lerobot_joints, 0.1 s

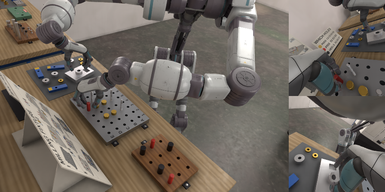R joints -47 56 59 125 106 -105 -118, 195 -541 67, -1 1 -100, -58 82 2, 48, tips 21 24 153, 34 92 155, 9 92 154. L joints 94 -3 -91 94 66 -50 9, 464 -423 63, -2 -7 -100, 0 100 -7, 21, tips 21 -37 154, 33 -79 155, 9 -79 155. Torso joints 482. Camera 1188 -231 755, -76 4 -64, -4 99 12
{"right_j1.pos": -46.7, "right_j2.pos": 56.3, "right_j3.pos": 59.0, "right_j4.pos": 124.6, "right_j5.pos": 106.0, "right_j6.pos": -104.6, "right_j7.pos": -117.6, "right_grip.pos": 41, "right_thumb_x.pos": 21.5, "right_thumb_y.pos": 23.7, "right_thumb_z.pos": 153.5, "right_index_x.pos": 33.6, "right_index_y.pos": 92.4, "right_index_z.pos": 154.7, "right_middle_x.pos": 8.9, "right_middle_y.pos": 92.3, "right_middle_z.pos": 154.5, "left_j1.pos": 93.7, "left_j2.pos": -3.0, "left_j3.pos": -91.3, "left_j4.pos": 93.8, "left_j5.pos": 66.4, "left_j6.pos": -50.2, "left_j7.pos": 8.9, "left_grip.pos": 18, "left_thumb_x.pos": 21.2, "left_thumb_y.pos": -37.2, "left_thumb_z.pos": 153.5, "left_index_x.pos": 33.4, "left_index_y.pos": -78.7, "left_index_z.pos": 154.6, "left_middle_x.pos": 9.4, "left_middle_y.pos": -79.4, "left_middle_z.pos": 154.5, "t1.pos": 482.2}

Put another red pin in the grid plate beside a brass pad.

{"right_j1.pos": -46.7, "right_j2.pos": 56.3, "right_j3.pos": 59.0, "right_j4.pos": 124.6, "right_j5.pos": 106.0, "right_j6.pos": -104.6, "right_j7.pos": -117.5, "right_grip.pos": 41, "right_thumb_x.pos": 21.6, "right_thumb_y.pos": 23.4, "right_thumb_z.pos": 153.5, "right_index_x.pos": 33.6, "right_index_y.pos": 92.4, "right_index_z.pos": 154.3, "right_middle_x.pos": 8.8, "right_middle_y.pos": 91.8, "right_middle_z.pos": 154.5, "left_j1.pos": 96.2, "left_j2.pos": -2.5, "left_j3.pos": -88.9, "left_j4.pos": 96.1, "left_j5.pos": 67.0, "left_j6.pos": -52.9, "left_j7.pos": 12.1, "left_grip.pos": 19, "left_thumb_x.pos": 21.3, "left_thumb_y.pos": -36.5, "left_thumb_z.pos": 153.5, "left_index_x.pos": 33.1, "left_index_y.pos": -79.2, "left_index_z.pos": 154.6, "left_middle_x.pos": 9.5, "left_middle_y.pos": -79.3, "left_middle_z.pos": 154.5, "t1.pos": 482.2}
